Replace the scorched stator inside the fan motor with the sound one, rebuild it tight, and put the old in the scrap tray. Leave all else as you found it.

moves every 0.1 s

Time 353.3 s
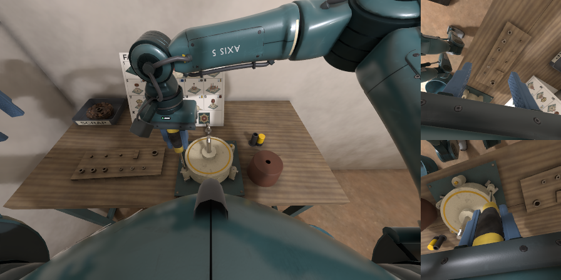C550 R479579312503600499401503515029e553513311 L402551302500600501467499594062e366530246 E500550

R501503499501561500500
R500503499500557500500
R500503500500537500500
R499503500500515500500
hold
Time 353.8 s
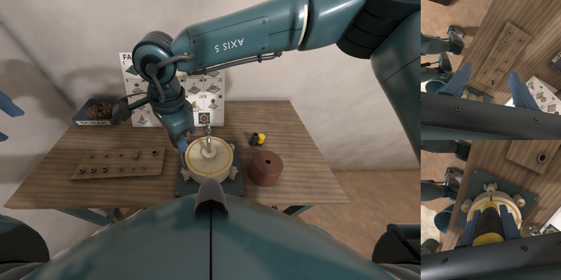C550 R479579311502600500438501578029e553508309 L402551302500600501467499594062e366530246 E500550

hold
R499499500
R499495500500497500500
R499495500500477500500
R500497500499454501500
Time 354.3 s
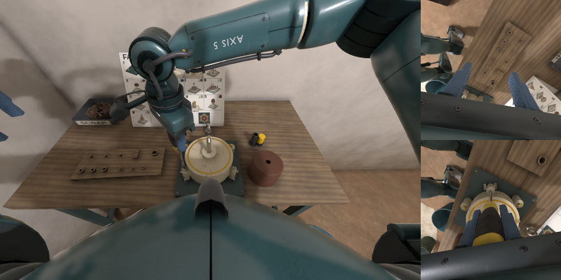C550 R479578311502600500429502570029e553508309 L402551302500600501467499594062e366530246 E500550

R500500500499442500500
R500500501500440500500
R499500500500440500500
R499500500499440501500
R499500500499440501500
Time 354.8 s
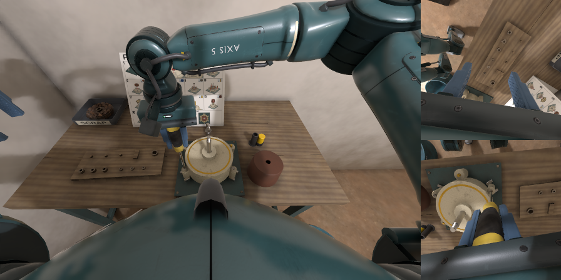C550 R478578311504600499404503472029e552515311 L402551302500600501467499594062e366530246 E500550

R499500500500440500500
R499499499500440500500e497504501
R500500499500440500500
R500500499499440500500
R500500499499440500500
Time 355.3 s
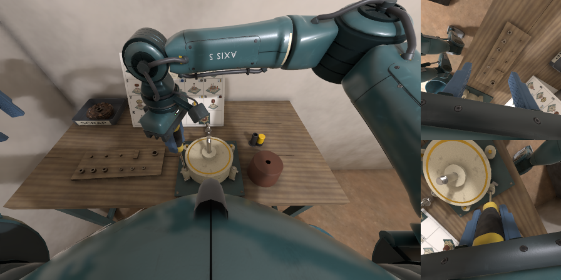C550 R478578311506600501480502402029e551519312 L402551302500600501467499594062e366530246 E500550

R500500499499440500500
R500500499499440501500
R500500499499440501500
R501500499499440500500
R501499499500440500500
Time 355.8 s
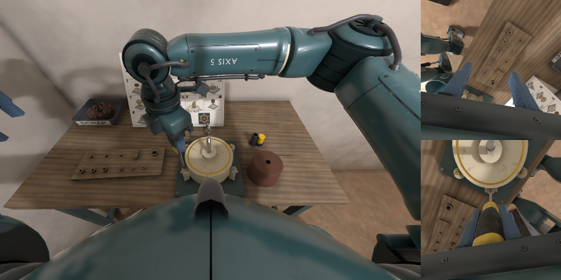C550 R478578310505600502577498436029e552524313 L402551302500600501467499594062e366530246 E500550

R501499499500440500500
R501500499499440500500
R500500500499440500500
R501500500499440500500e504504501
R501500500499444500500
